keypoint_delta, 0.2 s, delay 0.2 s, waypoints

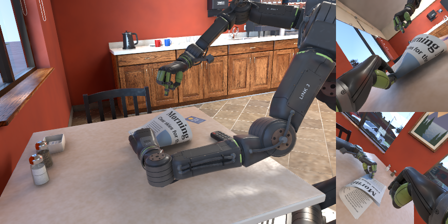R -19 231 884, -33 88 -33, -63 -47 -62, 0, tips 21 45 80, 17 48 125, 6 44 75, -10 40 66, -22 39 60. L -97 364 715, -25 64 73, 22 77 -60, 0, tips 16 -41 123, 16 -55 124, 7 -45 63, -10 -43 56, -22 -41 51. Camera 393, -2 33 94, 100 6 0

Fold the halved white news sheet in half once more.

R497521497499501502499501502t500500501i500500500m500499500r500500500l500500500 L500500501t501485494i503516493m500500500r500500500l500500500
